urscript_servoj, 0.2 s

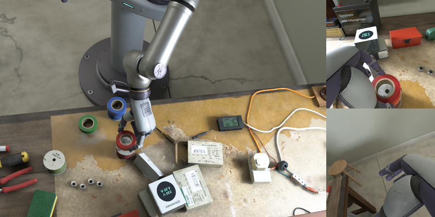R joints -44 25 103 111 -63 -8, 481 -12 264, 66 36 -66, 27 -93 -24, 106, tips 16 -12 136, 28 115 137, 6 116 138, -18 116 134. L joints 16 41 73 117 -33 -80, 662 437 84, 36 -17 -92, -35 -94 4, 27, tips 16 -14 137, 26 -85 138, 6 -31 79, -11 -28 71. Camera 1093 673 1199, -46 -16 -87, -53 84 13
servoj([-0.7658, 0.4425, 1.7926, 1.9379, -1.0932, -0.1466]) # right
rq_move(0) # right
set_thumb([0.016, -0.012, 0.136]) # right
set_index([0.028, 0.115, 0.137]) # right
set_middle([0.006, 0.116, 0.138]) # right
set_ring([-0.018, 0.116, 0.134]) # right
servoj([0.2871, 0.7107, 1.2665, 2.0506, -0.5845, -1.3987]) # left
rq_move(189) # left
set_thumb([0.016, -0.014, 0.137]) # left
set_index([0.026, -0.085, 0.138]) # left
set_middle([0.006, -0.031, 0.079]) # left
set_ring([-0.011, -0.028, 0.071]) # left

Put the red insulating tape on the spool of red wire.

servoj([0.2905, 0.7138, 1.2698, 2.0344, -0.5781, -1.3839]) # left
rq_move(224) # left
set_thumb([0.018, -0.028, 0.135]) # left
set_index([0.025, -0.072, 0.135]) # left
set_middle([0.005, -0.031, 0.079]) # left
